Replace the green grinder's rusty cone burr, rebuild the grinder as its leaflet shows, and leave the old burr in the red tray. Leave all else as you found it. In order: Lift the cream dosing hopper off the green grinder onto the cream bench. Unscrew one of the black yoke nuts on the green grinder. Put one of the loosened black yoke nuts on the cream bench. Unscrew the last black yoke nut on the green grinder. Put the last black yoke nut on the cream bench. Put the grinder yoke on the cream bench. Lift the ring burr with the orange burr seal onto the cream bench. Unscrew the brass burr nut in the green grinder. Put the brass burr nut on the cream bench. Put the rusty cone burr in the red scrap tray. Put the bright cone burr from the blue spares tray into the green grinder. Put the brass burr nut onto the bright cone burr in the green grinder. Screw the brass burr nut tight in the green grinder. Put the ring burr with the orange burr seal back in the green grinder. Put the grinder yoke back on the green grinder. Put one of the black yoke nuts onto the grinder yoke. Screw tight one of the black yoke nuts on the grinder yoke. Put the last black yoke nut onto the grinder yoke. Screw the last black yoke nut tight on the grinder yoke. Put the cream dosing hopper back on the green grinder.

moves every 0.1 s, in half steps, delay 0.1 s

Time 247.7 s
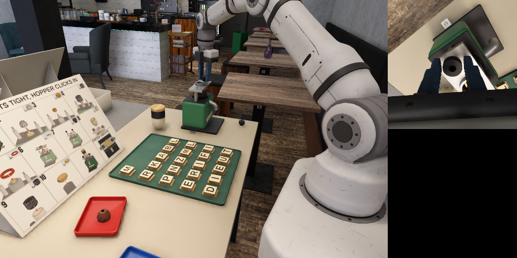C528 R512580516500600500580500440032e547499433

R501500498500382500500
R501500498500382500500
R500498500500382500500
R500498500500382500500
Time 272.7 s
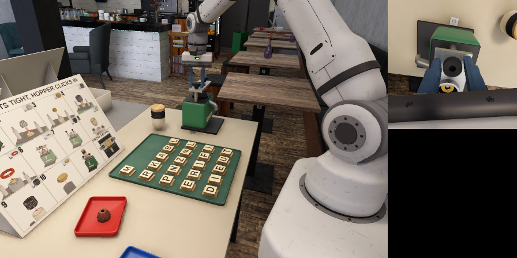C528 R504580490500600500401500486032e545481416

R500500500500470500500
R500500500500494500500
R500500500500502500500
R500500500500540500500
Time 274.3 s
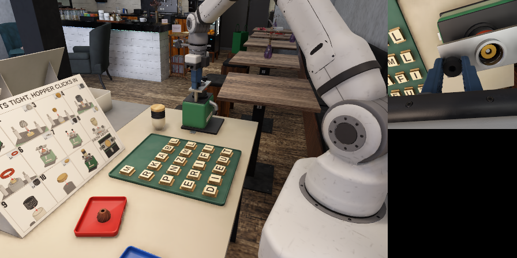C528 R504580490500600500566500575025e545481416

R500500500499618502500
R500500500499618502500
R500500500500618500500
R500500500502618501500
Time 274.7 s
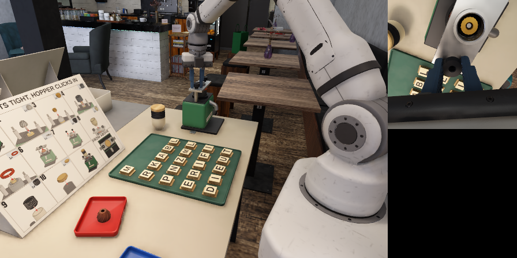C528 R504580490501600500600499496025e545482416

R500500500501618503500
R500500500499618502500
R500500500501618503500
R500500500501620503500
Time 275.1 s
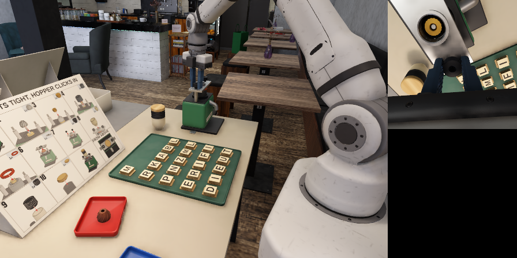C528 R504580490501600500559499419025e545482416

R500500500502620501500
R500500500502618501500
R500500500502618501500
R500500500502618501500
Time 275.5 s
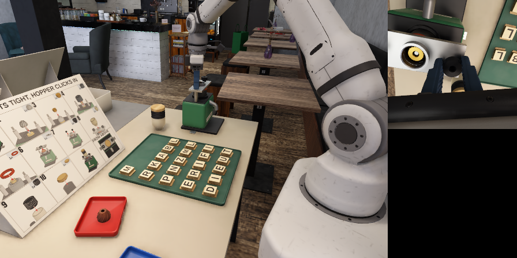C528 R504580490501600499474500404025e545482417

R500500500502616501500
R500500500502578501500
R500500500502530501500
hold
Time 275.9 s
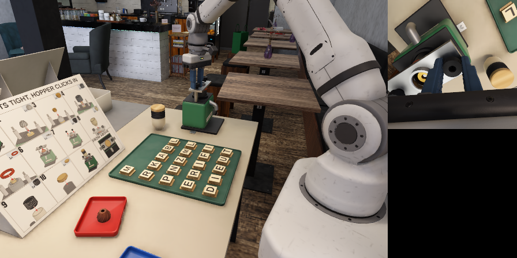C528 R504580490500600500426500433025e545482417

hold
R500500500500500500514
R500500500500500500507
hold
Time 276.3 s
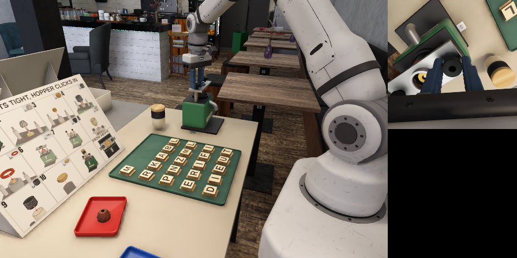C528 R504580490500600499425500434035e545482417

hold
hold
hold
R500500500500482500500
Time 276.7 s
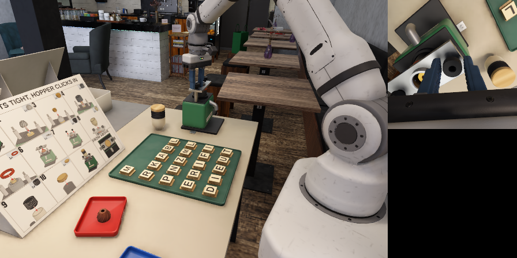C528 R504580490500600500425500433032e545482417

R502500501500436500500
R502498501500398500500
R500498500500384500500
R500500500500382500500
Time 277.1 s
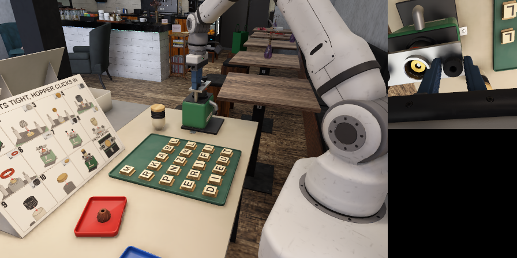C528 R504580490500600500481500402032e545482417

R500500500500382500500
R501500498500382500500
R501500498502382501500
R500500500500382500500
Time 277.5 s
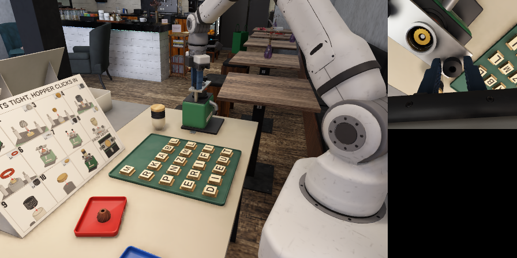C528 R504580490500600500565500424032e545481416

R500498500501380498500
R500500500501380498500
R500498500500382500500
R500500500500382500500
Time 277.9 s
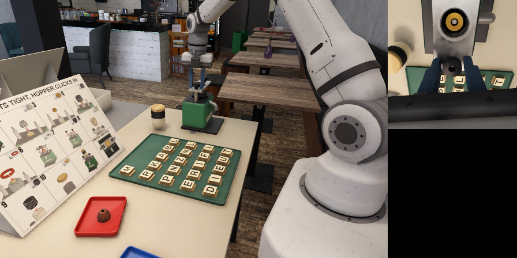C528 R504580490500600500600500504032e545481416

R500500500500382500500
R500500500501382498500
R500500500501382498500
R500500500500382500500
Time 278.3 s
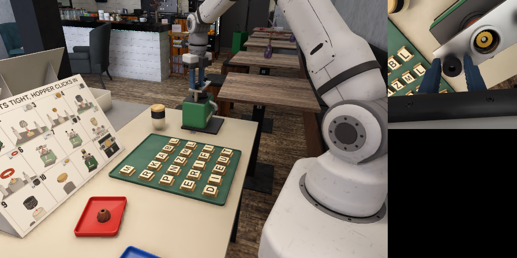C528 R504580490500600500559500580032e545481416

R501498498500382500500
R503498499501382498500
R500500500501382498500
R500500500500382500500
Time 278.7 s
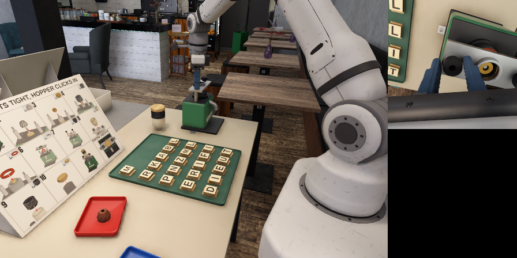C528 R504580490500600500474500597032e545481416

R500500500500382500500
R500498500500382500500
R500500500501382498500
R500500500501382498500
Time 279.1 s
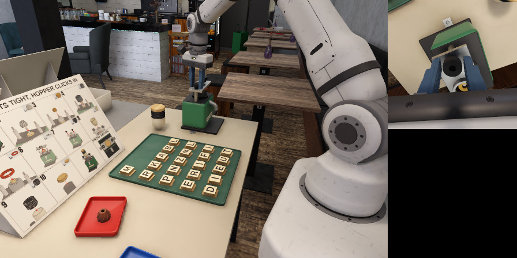C528 R504580490500600500409500540032e545482416

R501500498500382500500
R500500500500400500483
R502500501500446500500
R500498500500484500500
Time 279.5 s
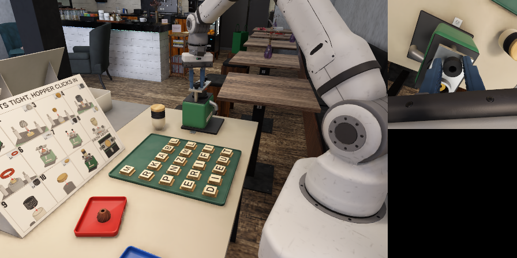C528 R504580490500600500404500474025e545482416

hold
R500498500500518500500
R500500500500564500500
R500500500499604502500
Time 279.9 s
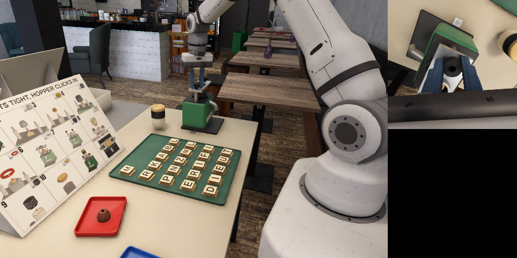C528 R504580490500600500400500494024e545482416

R500500500499618502500
R500500500499618502500
R500500500499618502500
R500500500502618501500
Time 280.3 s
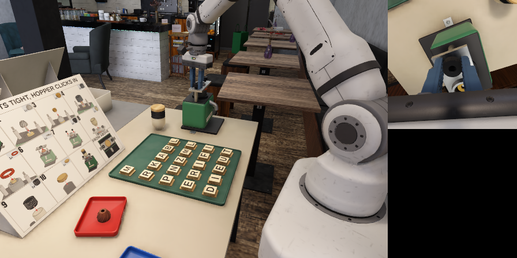C528 R504580490500600499433501574024e545482417

R500500500502618501500
R500500500501618503500
R500500500501618503500
R500500500500618500500
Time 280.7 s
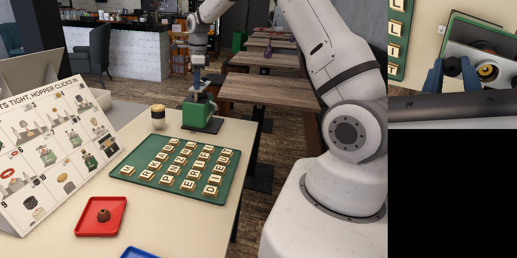C528 R504580490500600500515500599024e545481416

R500500500500618500500
R500500500500618500500
R500500500500620500500
R500500500500620500500
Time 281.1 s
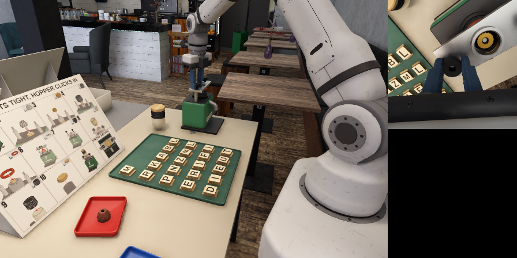C528 R504580490500600500587500549024e545482416

R500500500499618502500
R500500500499618502500
R500500500501618503500
R500500500501618503500
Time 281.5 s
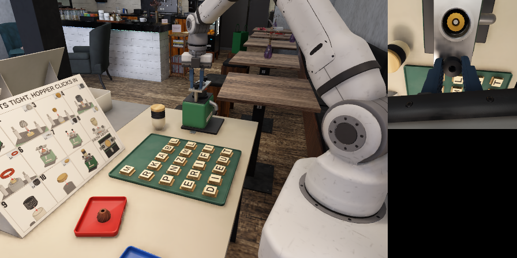C528 R504580490501600500593499463024e545482416

R500500500501618503500
R502500501501618503500
R502500501501618503500
R502500501502620501500
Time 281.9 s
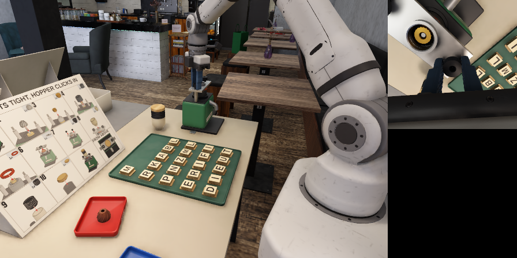C528 R504580490500600500529500404024e545482417

R502500501502620501500
R502500501502618501500
R502500501500618500500
R502500501500600500500
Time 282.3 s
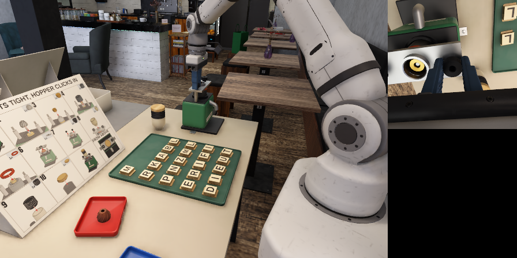C528 R504581490500600500443500418024e545482417

R500500500502554501500
hold
R500500500500502500500
hold
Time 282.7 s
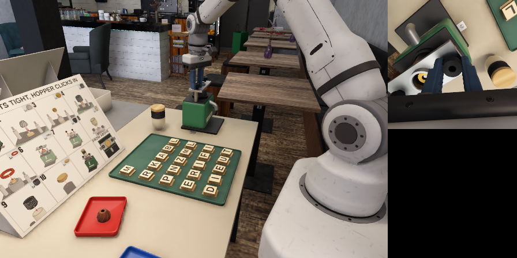C528 R504581490500600500425500434024e545482417

hold
R500500500500500500514
R500500500500500500507
hold
hold
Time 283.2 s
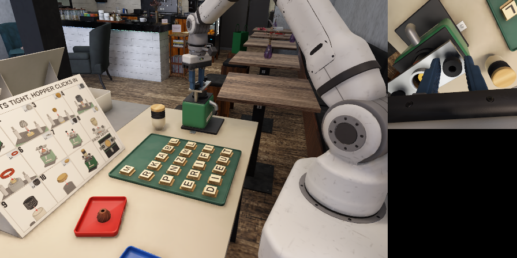C528 R504581490500600500425500434031e545482417

hold
hold
R503498499500482500500
R503498499500436500500
R500500500500400500500
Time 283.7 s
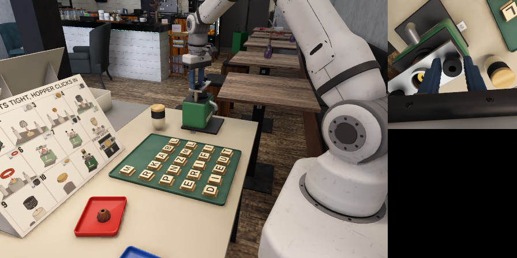C528 R504580490500600500434500425031e545481416

R500500500500386500500
R500500500500384500500
R500498500501384498500
R500500500501384498500
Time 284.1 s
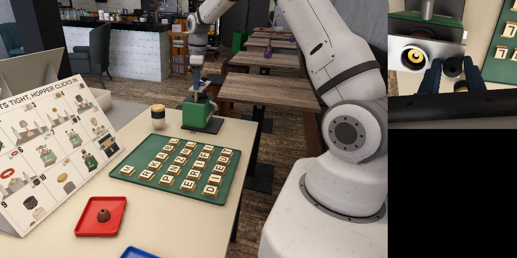C528 R504580490500600500513500401031e545482416

R500500500500384500500
R500500500500384500500
R500498500500384500500
R500500500500384500500
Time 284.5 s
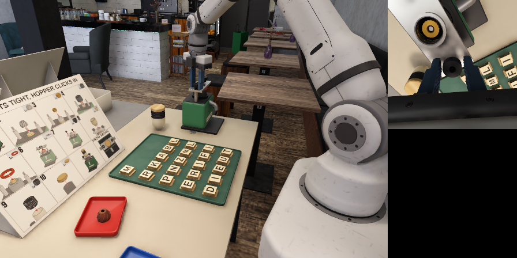C528 R504581490500600500585500447031e545481416

R500500500500384500500
R501500498501384498500
R500498500501384498500
R500498500500384500500
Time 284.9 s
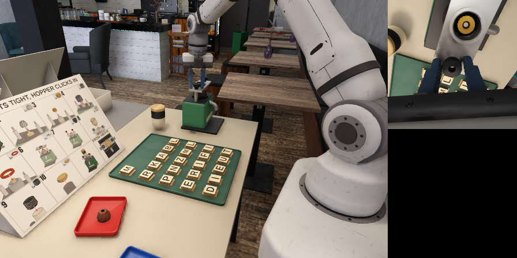C528 R504581490500600500595500531031e545481416

R500500500500384500500
R500500500501384498500
R500500500501384498500
R500500500500384500500
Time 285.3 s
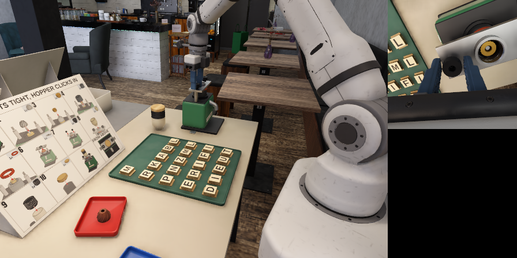C528 R504580490500600500536500593031e545482416

R503500499500384500500
R503500499501384498500
R500498500501384498500
R498498499500384500500
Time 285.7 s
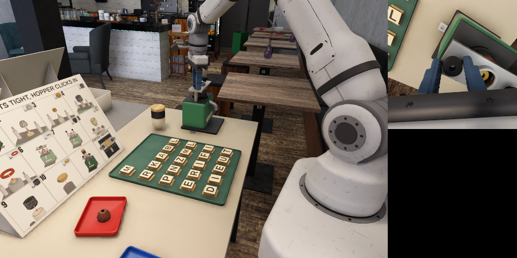C528 R504581490500600500451500587031e545482416

R500500500500386500500
R502500501500404500483
R500500500500446500500
hold
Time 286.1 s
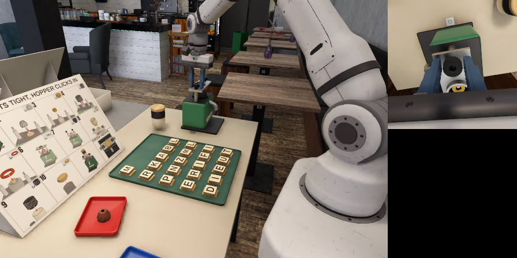C528 R504580490500600500405500530031e545482417

hold
hold
hold
R501500498500518500500
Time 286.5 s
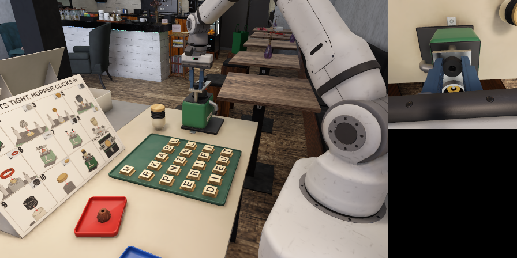C528 R504581490500600500404500528024e545482417

R501500498500560500500
R501500498500594500500
R500500500500606500500
R500500500500608500500
